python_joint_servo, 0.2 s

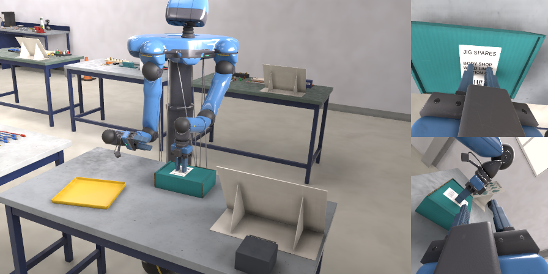R joints 52 -1 111 93 -100 -128, 438 -314 190, 66 75 0, 40 -35 85, 50. L joints -40 46 60 0 -106 -7, 544 -171 89, 0 -1 -100, -73 -68 0, 27. Torso joints 676. Base. Camera 2232 -646 894, -89 31 -34, 32 95 4
right.servo_j([0.899, -0.020, 1.938, 1.632, -1.742, -2.234])
right.gripper.move(0.050)
left.servo_j([-0.695, 0.810, 1.047, 0.003, -1.853, -0.124])
left.gripper.move(0.027)
torso.move(0.676)
base.move(0.000, 0.000, 0.000)

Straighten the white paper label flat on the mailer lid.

right.servo_j([0.898, -0.019, 1.935, 1.630, -1.741, -2.236])
left.servo_j([-0.693, 0.795, 1.079, 0.004, -1.876, -0.126])
